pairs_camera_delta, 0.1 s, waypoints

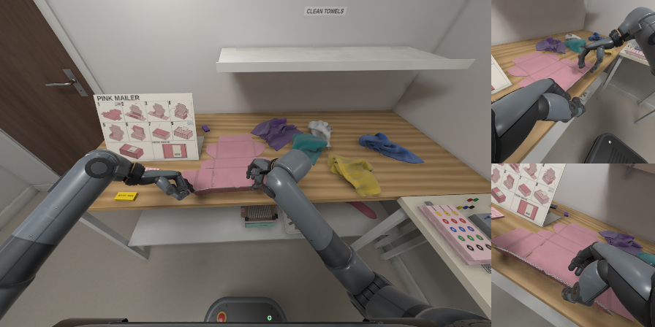R 25 66 607, -34 69 64, -15 -71 69, 36, tips 17 21 124, 26 73 125, 6 73 125, -15 74 121. L -198 114 512, 46 86 22, -55 47 -69, 0, tips 39 -61 103, 25 -44 65, 6 -40 65, -18 -107 121. Base. Head 0 46. Camera 563, 0 -70 -72

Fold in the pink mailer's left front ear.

R: position x=+1 y=+6 z=+7 rotation rx=+0.1 ry=-0.1 rz=-0.2 grip=-1 thumb thumb_x=+0 thumb_y=+0 thumb_z=+0 index index_x=+0 index_y=+0 index_z=+0 middle middle_x=+0 middle_y=+0 middle_z=-1 ring ring_x=+0 ring_y=+0 ring_z=+0 | L: position x=-1 y=+0 z=+1 thumb thumb_x=-1 thumb_y=-4 thumb_z=-2 index index_x=+0 index_y=+3 index_z=+0 middle middle_x=+0 middle_y=+0 middle_z=+0 ring ring_x=+0 ring_y=+0 ring_z=+0 | base forward=+0 left=+0 turn_left=+0.0 | head pan=-0.1 tilt=+0.0
